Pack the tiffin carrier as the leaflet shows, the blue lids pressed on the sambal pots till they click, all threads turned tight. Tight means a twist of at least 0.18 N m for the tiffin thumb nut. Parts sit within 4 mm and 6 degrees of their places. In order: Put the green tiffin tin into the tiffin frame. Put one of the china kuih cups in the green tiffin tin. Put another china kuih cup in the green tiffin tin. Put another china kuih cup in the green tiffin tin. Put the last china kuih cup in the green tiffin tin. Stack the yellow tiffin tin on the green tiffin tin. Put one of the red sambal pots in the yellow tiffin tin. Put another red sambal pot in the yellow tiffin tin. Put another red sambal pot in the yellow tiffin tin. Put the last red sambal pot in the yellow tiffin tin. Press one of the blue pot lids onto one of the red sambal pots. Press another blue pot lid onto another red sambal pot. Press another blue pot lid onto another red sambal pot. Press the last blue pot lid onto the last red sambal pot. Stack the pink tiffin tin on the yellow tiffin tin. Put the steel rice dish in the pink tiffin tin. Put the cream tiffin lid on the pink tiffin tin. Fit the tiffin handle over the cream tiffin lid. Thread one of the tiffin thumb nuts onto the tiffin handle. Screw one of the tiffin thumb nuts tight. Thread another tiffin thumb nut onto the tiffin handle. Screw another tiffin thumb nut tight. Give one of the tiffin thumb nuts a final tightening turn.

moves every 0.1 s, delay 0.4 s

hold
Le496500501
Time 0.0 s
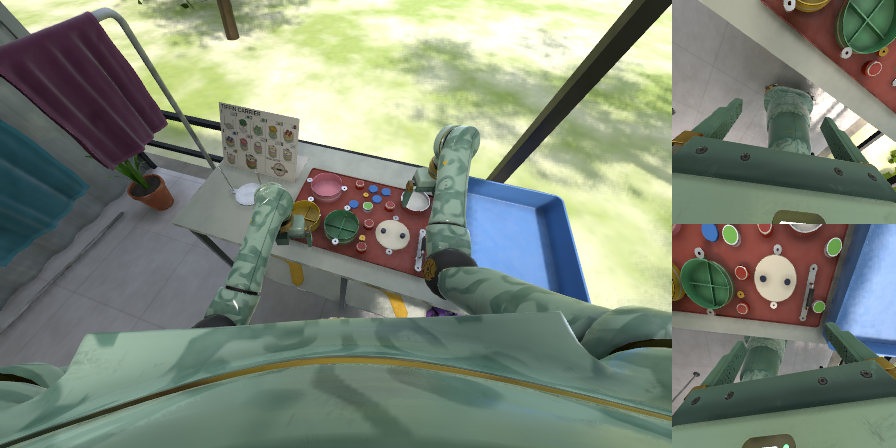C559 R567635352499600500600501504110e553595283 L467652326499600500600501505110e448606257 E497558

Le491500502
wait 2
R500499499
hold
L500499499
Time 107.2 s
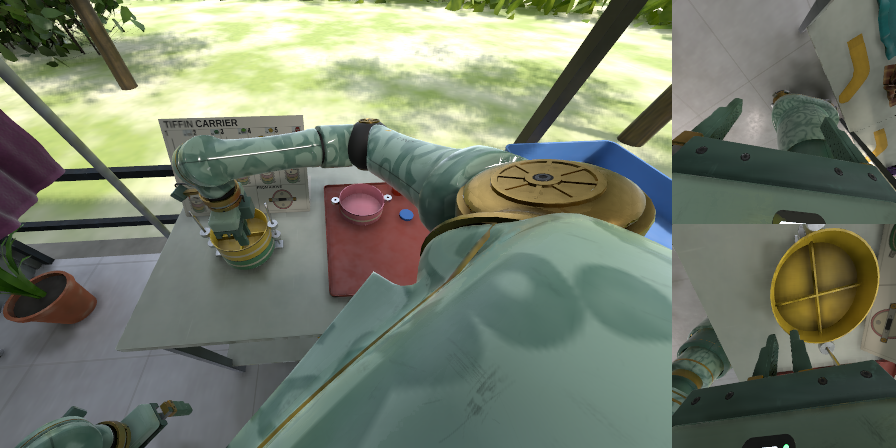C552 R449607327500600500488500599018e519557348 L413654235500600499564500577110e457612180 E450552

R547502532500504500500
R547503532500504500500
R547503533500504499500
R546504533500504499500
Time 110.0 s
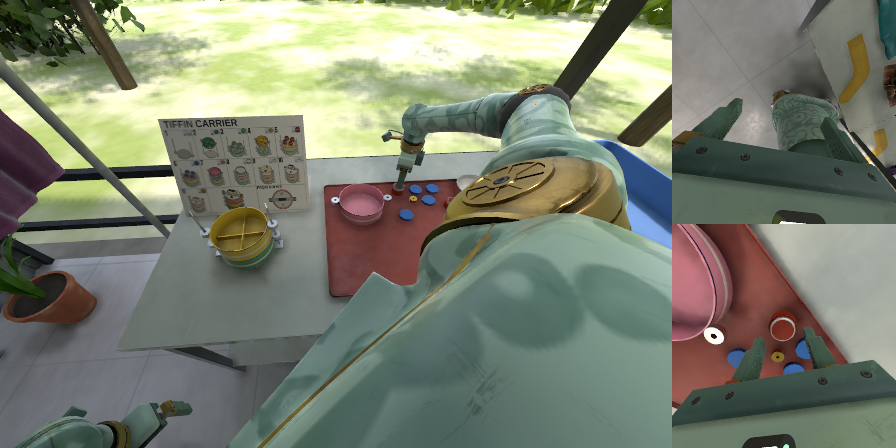C552 R559629402501600499539501592054e583542342 L413654235500600499564500577110e457612180 E450552

R500510500
R500508499
hold
R500501500
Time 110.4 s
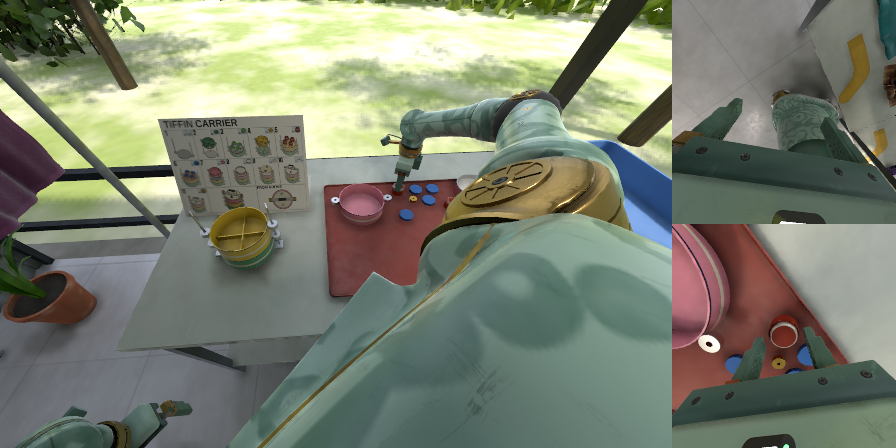C552 R558634402500600499540501592054e581544342 L413654235500600499564500577110e457612180 E450552

hold
R500499500500500500486
hold
hold
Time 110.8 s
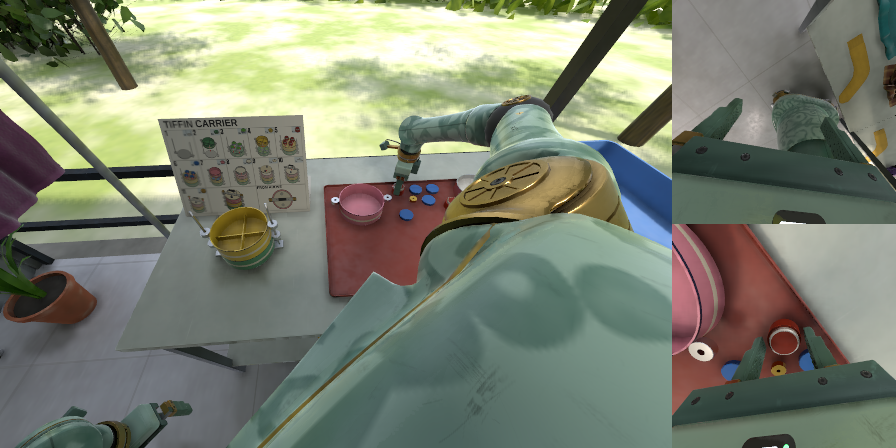C552 R558637401500600499540501592054e580546343 L413654235500600499564500577110e457612180 E450552

hold
R500499500500500500496
hold
hold
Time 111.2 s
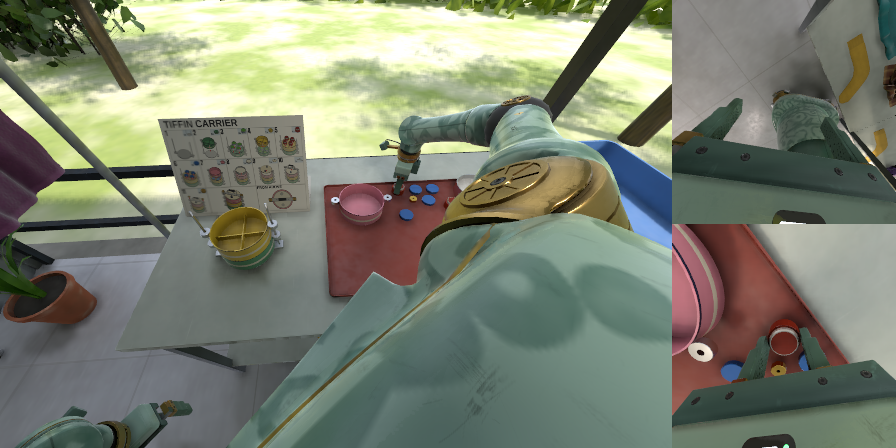C552 R558637402500600499540501592043e579546343 L413654235500600499564500577110e457612180 E450552

R499488498
R496476496
R489467490
R480465484
R472466478
R466471474
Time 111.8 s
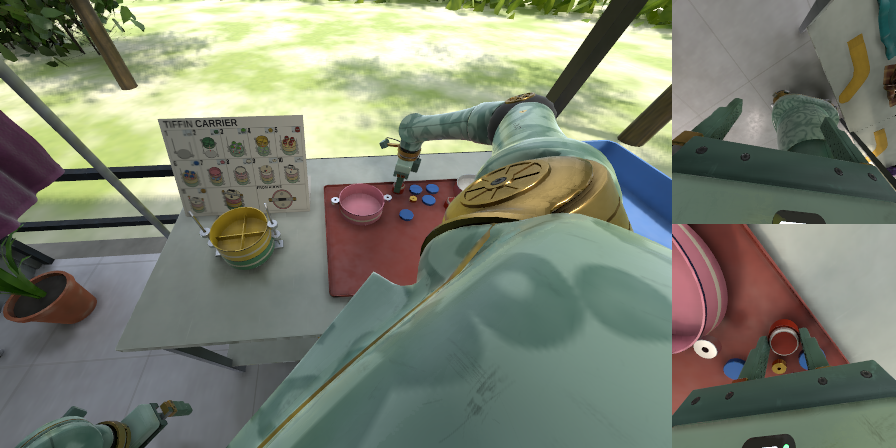C552 R558634401500600499540501592043e580545342 L413654235500600499564500577110e457612180 E450552

R462475471
R459479468500500501500
R459482468
R458484467
